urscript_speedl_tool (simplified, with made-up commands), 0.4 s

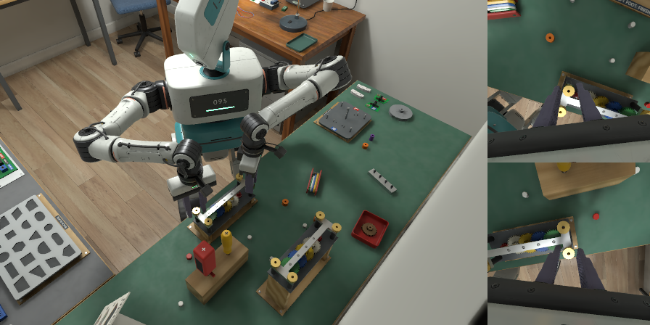R -131 917 592, 0 100 0, -89 0 -46, 35. L 40 917 694, 0 100 0, -27 0 -96, 35. Base. Camera 1029, 1 76 65, 100 -2 0

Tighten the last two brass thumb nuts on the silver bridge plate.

right: speedl(in_tool([0.000, 0.000, 0.000, 0.00, 0.00, 0.13]), a=5)
right: rq_move(248)
left: speedl(in_tool([0.000, 0.001, 0.002, 0.00, 0.00, 0.12]), a=5)
left: rq_move(246)
set_base([0.000, 0.000, 0.000])
